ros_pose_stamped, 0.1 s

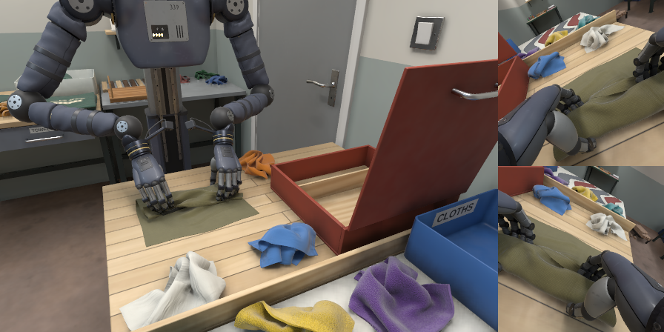R 416 -107 823, 3 24 -97, 100 1 4, 53, tips 15 9 125, 21 76 125, 4 78 125, -13 78 122, -27 77 110. L 423 37 819, 3 -25 -97, -100 0 -4, 59, tips 15 -8 125, 21 -82 125, 4 -81 125, -12 -78 122, -28 -77 109. Base. Camera 1165 -195 1304, -81 37 -46, 41 91 1
right_pose: {position: {x: 0.4158, y: -0.1073, z: 0.8231}, orientation: {x: -0.697, y: -0.706, z: -0.100, w: 0.075}}
right_gripper: {position: 0.0530}
right_thumb: {thumb_x: 0.0150, thumb_y: 0.0090, thumb_z: 0.1247}
right_index: {index_x: 0.0210, index_y: 0.0764, index_z: 0.1249}
right_middle: {middle_x: 0.0037, middle_y: 0.0776, middle_z: 0.1254}
right_ring: {ring_x: -0.0127, ring_y: 0.0781, ring_z: 0.1221}
right_little: {little_x: -0.0274, little_y: 0.0770, little_z: 0.1095}
left_pose: {position: {x: 0.4232, y: 0.0375, z: 0.8190}, orientation: {x: 0.700, y: -0.703, z: 0.101, w: 0.076}}
left_gripper: {position: 0.0587}
left_thumb: {thumb_x: 0.0151, thumb_y: -0.0076, thumb_z: 0.1245}
left_index: {index_x: 0.0211, index_y: -0.0821, index_z: 0.1251}
left_middle: {middle_x: 0.0039, middle_y: -0.0805, middle_z: 0.1252}
left_ring: {ring_x: -0.0125, ring_y: -0.0777, ring_z: 0.1216}
left_little: {little_x: -0.0278, little_y: -0.0774, little_z: 0.1088}
base: {forward: 0.0000, left: 0.0000, turn_left: 0.000}

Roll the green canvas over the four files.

right_pose: {position: {x: 0.4150, y: -0.1074, z: 0.8337}, orientation: {x: -0.698, y: -0.705, z: -0.100, w: 0.075}}
right_gripper: {position: 0.0578}
right_thumb: {thumb_x: 0.0149, thumb_y: 0.0103, thumb_z: 0.1246}
right_index: {index_x: 0.0210, index_y: 0.0840, index_z: 0.1255}
right_middle: {middle_x: 0.0037, middle_y: 0.0842, middle_z: 0.1254}
right_ring: {ring_x: -0.0127, ring_y: 0.0841, ring_z: 0.1216}
right_little: {little_x: -0.0276, little_y: 0.0859, little_z: 0.1092}
left_pose: {position: {x: 0.4230, y: 0.0376, z: 0.8183}, orientation: {x: 0.701, y: -0.702, z: 0.101, w: 0.076}}
left_gripper: {position: 0.0365}
left_thumb: {thumb_x: 0.0162, thumb_y: -0.0229, thumb_z: 0.1236}
left_index: {index_x: 0.0209, index_y: -0.0744, index_z: 0.1248}
left_middle: {middle_x: 0.0039, middle_y: -0.0751, middle_z: 0.1242}
left_ring: {ring_x: -0.0124, ring_y: -0.0749, ring_z: 0.1214}
left_little: {little_x: -0.0278, little_y: -0.0772, little_z: 0.1088}
base: {forward: 0.0001, left: 0.0000, turn_left: 0.000}
